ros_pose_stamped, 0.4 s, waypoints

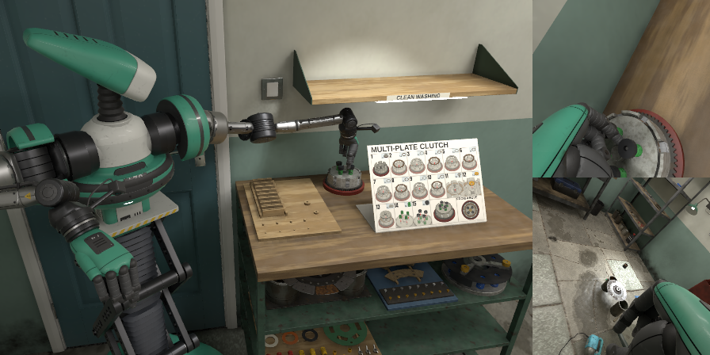R 484 -202 278, 13 2 -99, 97 21 14, 5, tips 15 32 125, 16 61 126, 7 43 74, -10 40 66, -21 39 59. L 170 861 112, 8 -19 -98, 45 -87 21, 27, tips 15 -19 124, 14 -78 126, 6 -44 74, -10 -40 66, -22 -39 60. Base. Camera 1076 -390 801, -67 59 -44, 66 75 0
right_pose: {position: {x: 0.4845, y: -0.2020, z: 0.2784}, orientation: {x: 0.626, y: 0.777, z: 0.050, w: 0.046}}
right_gripper: {position: 0.0046}
right_thumb: {thumb_x: 0.0149, thumb_y: 0.0324, thumb_z: 0.1246}
right_index: {index_x: 0.0156, index_y: 0.0611, index_z: 0.1257}
right_middle: {middle_x: 0.0065, middle_y: 0.0431, middle_z: 0.0736}
right_ring: {ring_x: -0.0101, ring_y: 0.0401, ring_z: 0.0661}
right_little: {little_x: -0.0212, little_y: 0.0391, little_z: 0.0594}
left_pose: {position: {x: 0.1704, y: 0.8607, z: 0.1122}, orientation: {x: 0.967, y: 0.233, z: 0.019, w: 0.103}}
left_gripper: {position: 0.0271}
left_thumb: {thumb_x: 0.0151, thumb_y: -0.0187, thumb_z: 0.1242}
left_index: {index_x: 0.0141, index_y: -0.0781, index_z: 0.1258}
left_middle: {middle_x: 0.0064, middle_y: -0.0435, middle_z: 0.0741}
left_ring: {ring_x: -0.0098, ring_y: -0.0403, ring_z: 0.0662}
left_little: {little_x: -0.0217, little_y: -0.0390, little_z: 0.0597}
base: {forward: 0.0000, left: 0.0000, turn_left: 0.000}

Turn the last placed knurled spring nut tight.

right_pose: {position: {x: 0.4851, y: -0.2026, z: 0.2779}, orientation: {x: 0.626, y: 0.777, z: 0.049, w: 0.046}}
right_gripper: {position: 0.0060}
right_thumb: {thumb_x: 0.0148, thumb_y: 0.0325, thumb_z: 0.1246}
right_index: {index_x: 0.0163, index_y: 0.0613, index_z: 0.1258}
right_middle: {middle_x: 0.0065, middle_y: 0.0431, middle_z: 0.0737}
right_ring: {ring_x: -0.0101, ring_y: 0.0401, ring_z: 0.0659}
right_little: {little_x: -0.0210, little_y: 0.0391, little_z: 0.0594}
left_pose: {position: {x: 0.1898, y: 0.8627, z: 0.1128}, orientation: {x: 0.967, y: 0.231, z: 0.021, w: 0.102}}
left_gripper: {position: 0.0247}
left_thumb: {thumb_x: 0.0152, thumb_y: -0.0186, thumb_z: 0.1242}
left_index: {index_x: 0.0165, index_y: -0.0740, index_z: 0.1250}
left_middle: {middle_x: 0.0063, middle_y: -0.0439, middle_z: 0.0735}
left_ring: {ring_x: -0.0098, ring_y: -0.0399, ring_z: 0.0659}
left_little: {little_x: -0.0216, little_y: -0.0390, little_z: 0.0597}
base: {forward: 0.0001, left: 0.0000, turn_left: 0.000}
